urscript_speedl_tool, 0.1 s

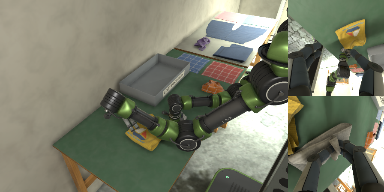R 176 975 988, 30 71 63, 31 -70 64, 0, tips 0 -6 147, 12 8 147, -12 8 148. L -88 739 740, 34 93 13, -33 -1 94, 75, tips 0 46 145, 12 -46 147, -12 -45 146. Base. Camera 1004, -3 62 78, 100 4 0

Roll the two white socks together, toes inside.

speedl(in_tool([-0.001, 0.019, 0.003, 0.22, 0.00, 0.01]), a=5) # right
rq_move(181) # right
set_thumb([0.000, -0.099, 0.001]) # right
set_index([0.000, 0.087, -0.003]) # right
set_middle([0.000, 0.087, 0.000]) # right
speedl(in_tool([0.000, 0.000, 0.000, 0.00, 0.00, 0.00]), a=5) # left
rq_move(103) # left
set_thumb([0.000, 0.000, 0.000]) # left
set_index([0.000, 0.000, 0.000]) # left
set_middle([0.000, 0.000, 0.000]) # left
set_base([0.000, 0.000, 0.00])
